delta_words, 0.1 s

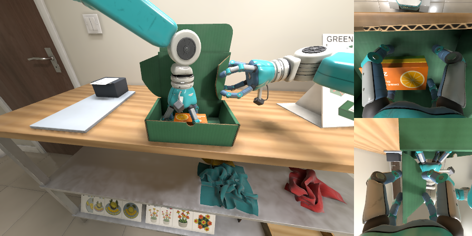R 139 97 365, -96 25 12, -26 -68 -69, 64, tips 0 -38 123, 33 0 123, 0 40 123, -39 0 123. L 15 220 319, 1 100 0, -79 1 -62, 100, tips 0 57 123, 56 0 123, 0 -57 123, -58 0 123. Base. Head 12 32. Camera 235, 0 53 85, 100 0 0

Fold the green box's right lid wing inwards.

R left 7 down 3 away 4 tipaway 0 close 4t500499500i495500500m500496500r500500500 L left 1 down 9 near 1 tipaway 0 close 1t500500500i503500501m500500500r504500501 B500500500
